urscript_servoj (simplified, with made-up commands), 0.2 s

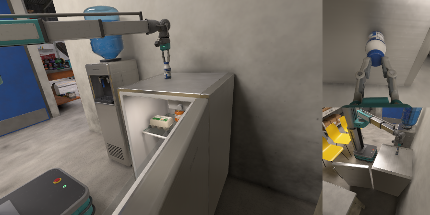R joints 33 224 224 0 -90 140, 823 -510 968, 0 0 -100, -12 99 0, 19. Torso joints 660. Camera -59 -1059 1036, 77 54 -34, 55 -83 -10
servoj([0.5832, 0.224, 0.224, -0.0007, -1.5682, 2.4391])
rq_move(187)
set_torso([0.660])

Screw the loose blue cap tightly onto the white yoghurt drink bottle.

servoj([0.5840, 0.224, 0.224, -0.0009, -1.5718, 2.8044])
rq_move(194)
set_torso([0.659])
